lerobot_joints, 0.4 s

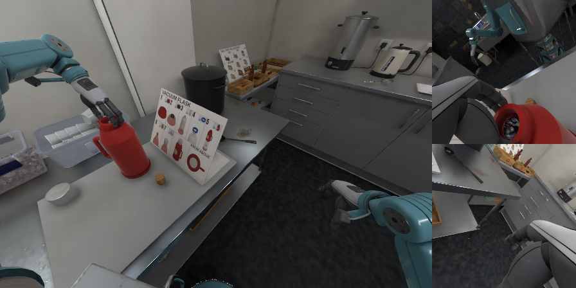R joints 14 29 -6 134 22 -98 24, 428 -266 122, 0 0 -100, 100 0 0, 96, tips 15 -12 123, 21 106 124, 4 106 125. L joints -58 128 41 37 154 -105 -118, 473 494 282, 0 0 -100, 16 99 0, 63, tips 15 -7 124, 22 -85 125, 4 -86 126. Torso joints 313. Base. Head 14 43. Camera 146 20 574, 71 18 -68, 25 -97 0
{"right_j1.pos": 13.8, "right_j2.pos": 29.3, "right_j3.pos": -5.9, "right_j4.pos": 134.1, "right_j5.pos": 21.9, "right_j6.pos": -97.7, "right_j7.pos": 24.1, "right_grip.pos": 100, "right_thumb_x.pos": 15.0, "right_thumb_y.pos": -12.0, "right_thumb_z.pos": 123.1, "right_index_x.pos": 21.2, "right_index_y.pos": 105.6, "right_index_z.pos": 124.3, "right_middle_x.pos": 4.0, "right_middle_y.pos": 106.3, "right_middle_z.pos": 125.3, "left_j1.pos": -57.6, "left_j2.pos": 128.4, "left_j3.pos": 40.9, "left_j4.pos": 36.8, "left_j5.pos": 154.3, "left_j6.pos": -105.2, "left_j7.pos": -118.3, "left_grip.pos": 66, "left_thumb_x.pos": 15.1, "left_thumb_y.pos": -7.3, "left_thumb_z.pos": 124.3, "left_index_x.pos": 21.7, "left_index_y.pos": -85.1, "left_index_z.pos": 125.2, "left_middle_x.pos": 3.9, "left_middle_y.pos": -85.6, "left_middle_z.pos": 125.9, "t1.pos": 312.9, "forward.pos": 0.0, "left.pos": 0.0, "turn_left.pos": 0.0, "pan.pos": 14.4, "tilt.pos": 43.1}

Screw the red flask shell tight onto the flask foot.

{"right_j1.pos": 13.8, "right_j2.pos": 29.3, "right_j3.pos": -6.0, "right_j4.pos": 134.2, "right_j5.pos": 21.8, "right_j6.pos": -97.8, "right_j7.pos": 24.1, "right_grip.pos": 100, "right_thumb_x.pos": 15.0, "right_thumb_y.pos": -12.0, "right_thumb_z.pos": 123.1, "right_index_x.pos": 21.2, "right_index_y.pos": 105.6, "right_index_z.pos": 124.3, "right_middle_x.pos": 4.0, "right_middle_y.pos": 106.3, "right_middle_z.pos": 125.3, "left_j1.pos": -45.6, "left_j2.pos": 118.3, "left_j3.pos": 37.6, "left_j4.pos": 55.0, "left_j5.pos": 151.3, "left_j6.pos": -88.0, "left_j7.pos": -95.7, "left_grip.pos": 75, "left_thumb_x.pos": 15.0, "left_thumb_y.pos": -1.5, "left_thumb_z.pos": 124.3, "left_index_x.pos": 21.2, "left_index_y.pos": -91.5, "left_index_z.pos": 125.2, "left_middle_x.pos": 3.9, "left_middle_y.pos": -91.4, "left_middle_z.pos": 125.7, "t1.pos": 312.9, "forward.pos": -0.1, "left.pos": 0.0, "turn_left.pos": 0.0, "pan.pos": 14.4, "tilt.pos": 43.1}
